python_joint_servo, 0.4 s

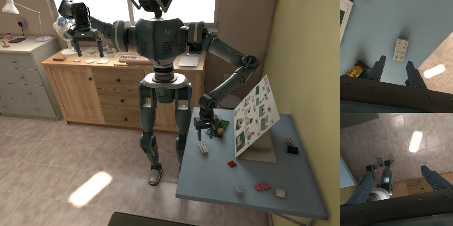R joints -3 117 33 125 -51 96 -134, 292 -297 447, 0 0 -100, 0 -100 0, 110. L joints 59 60 -82 101 -109 74 63, 423 304 82, 0 0 -100, 35 -94 0, 48. Torso joints 489. Base. Camera 1309 333 862, -79 -18 -58, -20 98 -4
right.servo_j([-0.053, 2.039, 0.578, 2.190, -0.895, 1.669, -2.333])
right.gripper.move(0.110)
left.servo_j([1.032, 1.042, -1.439, 1.766, -1.904, 1.297, 1.105])
left.gripper.move(0.048)
torso.move(0.489)
base.move(0.000, 0.000, 0.000)

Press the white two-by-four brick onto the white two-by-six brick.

left.servo_j([1.010, 0.995, -1.441, 1.690, -1.911, 1.275, 1.133])
